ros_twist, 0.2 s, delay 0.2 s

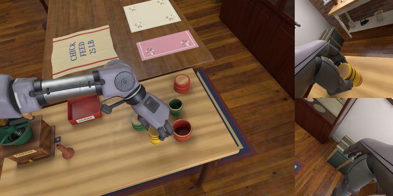R 623 -10 217, 0 0 -100, 100 0 0, 96, tips 15 -12 123, 26 105 124, 5 106 125, -16 106 122, -40 102 103. L 229 203 116, 0 -1 -100, -60 80 -1, 36, tips 15 -22 124, 23 -73 125, 5 -72 124, -12 -43 56, -28 -40 51. Base. Camera 172 -55 664, 12 57 -81, 93 -34 -11

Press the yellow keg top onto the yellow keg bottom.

right_twist: {linear: {x: 0.000, y: 0.000, z: 0.000}, angular: {x: 0.00, y: 0.00, z: 0.00}}
right_gripper: {position: 0.096}
right_thumb: {thumb_x: 0.000, thumb_y: 0.000, thumb_z: 0.000}
right_index: {index_x: 0.000, index_y: 0.000, index_z: 0.000}
right_middle: {middle_x: 0.000, middle_y: 0.000, middle_z: 0.000}
right_ring: {ring_x: 0.000, ring_y: 0.000, ring_z: 0.000}
right_little: {little_x: 0.000, little_y: 0.000, little_z: 0.000}
left_twist: {linear: {x: 0.156, y: 0.138, z: 0.033}, angular: {x: 0.02, y: 0.00, z: 0.07}}
left_gripper: {position: 0.021}
left_thumb: {thumb_x: 0.000, thumb_y: 0.000, thumb_z: 0.000}
left_index: {index_x: 0.000, index_y: 0.000, index_z: 0.000}
left_middle: {middle_x: 0.000, middle_y: 0.000, middle_z: 0.000}
left_ring: {ring_x: 0.000, ring_y: 0.000, ring_z: 0.000}
left_little: {little_x: 0.000, little_y: 0.000, little_z: 0.000}
cmd_vel: {linear: {x: 0.000, y: 0.000}, angular: {z: 0.00}}
